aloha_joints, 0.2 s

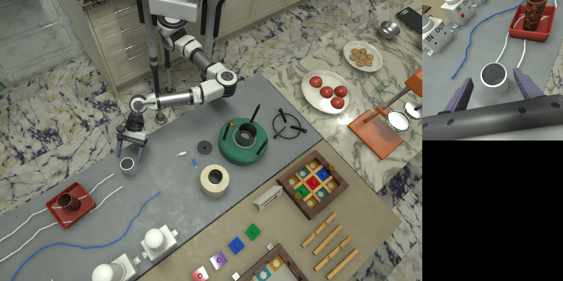R joints -55 94 87 121 131 68 -70, 819 -59 114, 76 -7 -65, -10 -99 0, 75. Torso joints 548. Base. Camera 1159 233 1104, -44 2 -90, -15 98 10
[-0.959, 1.644, 1.526, 2.119, 2.283, 1.192, -1.222, 0.68, 0.548, 0.000, 0.000, 0.000]

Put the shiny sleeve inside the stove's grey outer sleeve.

[-0.933, 1.616, 1.560, 2.075, 2.322, 1.169, -1.217, 0.68, 0.548, 0.000, 0.000, 0.000]
